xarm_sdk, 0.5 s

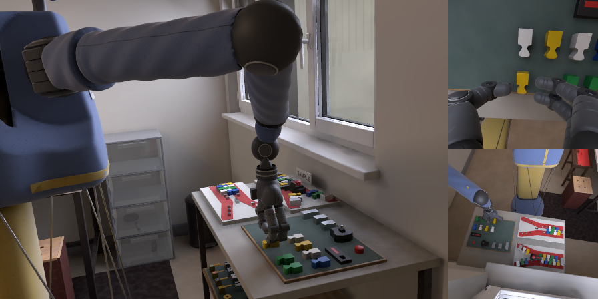R 564 -379 42, 0 0 -100, -15 -99 0, 39, tips 0 -32 158, 15 30 160, -15 30 161. Camera 60 -1309 537, 37 90 -21, 92 -39 -7
arm.set_servo_cartesian([564.3, -378.6, 42.3, 179.8, -0.2, -8.8])
arm.set_gripper_position(220)
arm.move_thumb(0.0, -31.9, 158.2)
arm.move_index(15.2, 29.8, 160.4)
arm.move_middle(-15.2, 30.1, 160.7)

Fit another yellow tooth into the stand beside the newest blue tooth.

arm.set_servo_cartesian([564.1, -376.9, 30.3, 179.8, -0.2, -8.8])
arm.set_gripper_position(157)
arm.move_thumb(0.0, -25.9, 158.2)
arm.move_index(15.2, 24.8, 159.4)
arm.move_middle(-15.2, 24.1, 159.7)
